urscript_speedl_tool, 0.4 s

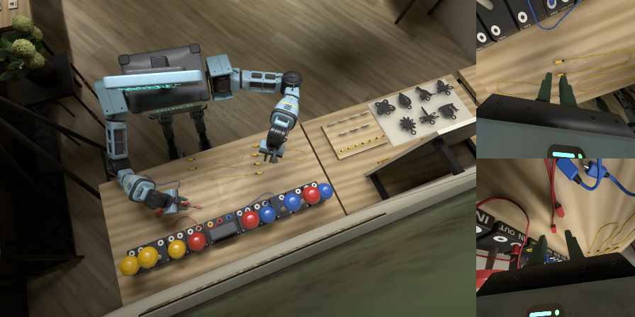R -208 1333 246, 53 84 5, -10 0 99, 36. L 203 1204 448, -4 98 -18, -97 1 25, 16. Base. Camera 2208, 4 94 35, 100 -5 0

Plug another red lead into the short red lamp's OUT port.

speedl(in_tool([0.014, -0.006, 0.054, 0.21, -0.28, 0.28]), a=5) # right
rq_move(172) # right
speedl(in_tool([0.000, 0.000, 0.000, 0.00, 0.00, 0.00]), a=5) # left
rq_move(218) # left
set_base([0.000, 0.000, 0.000])
